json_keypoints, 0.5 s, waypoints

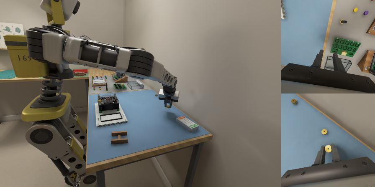R 607 -102 50, 30 37 -88, 80 -60 2, 19. L 372 350 152, 14 0 -99, -2 100 0, 31. Base. Camera 190 -723 399, 32 88 -36, 94 -33 5
{"right": {"points": [571.1, -146.8, 155.3, 591.0, -90.4, 49.4, 622.5, -113.9, 50.2]}, "left": {"points": [354.9, 350.0, 270.6, 371.5, 375.6, 151.8, 372.4, 324.3, 151.9]}, "base": [0.0, 0.0, 0.000]}

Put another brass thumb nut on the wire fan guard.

{"right": {"points": [425.7, -74.1, 209.0, 422.1, -24.2, 99.4, 442.0, -26.8, 99.4]}, "left": {"points": [354.8, 350.1, 270.4, 371.4, 375.8, 151.5, 372.2, 324.5, 151.6]}}
